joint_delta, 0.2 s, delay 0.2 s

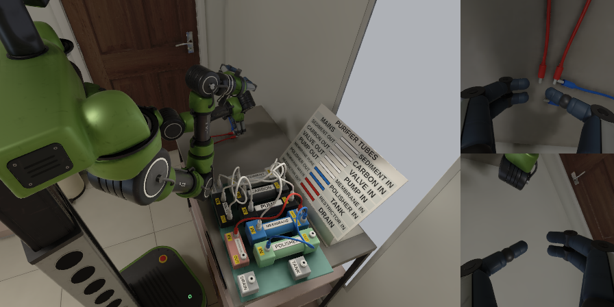R joints -27 31 139 -30 -106 -78, 582 -5 1315, 78 57 -26, -47 81 35, 27, tips 0 -22 129, 12 21 131, -12 21 131. L joints -14 43 53 -41 -93 -97, 716 144 903, 0 2 -100, 29 96 2, 22, tips 0 20 129, 12 -19 130, -12 -19 130. Torso joints 627. Base. Camera -4 -612 1757, 48 53 -70, 75 -66 1

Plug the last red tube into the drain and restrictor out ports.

R500500500501500500499t500500500i500500500m500500500 L508452502503561510501t500500501i500500501m500500501 B500500500
